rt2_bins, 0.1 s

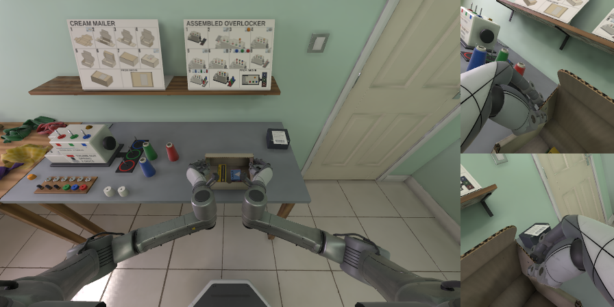R 608 -102 892, 83 33 -44, 43 -89 14, 0, tips 18 44 133, 26 61 136, 11 59 137, -11 49 129. L 606 109 890, 83 -33 -45, -43 -89 -14, 0, tips 18 -44 133, 25 -62 136, 5 -57 134, -11 -48 128. Base. Head 0 46. Camera 132 0 1450, 70 0 -72, 0 -100 0

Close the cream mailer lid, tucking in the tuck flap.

0 127 128 127 128 128 128 254 128 128 128 128 128 128 128 128 128 128 128 128 128 128 126 128 128 128 254 128 128 128 128 128 128 128 128 128 128 128 128 128 128 128 128 128
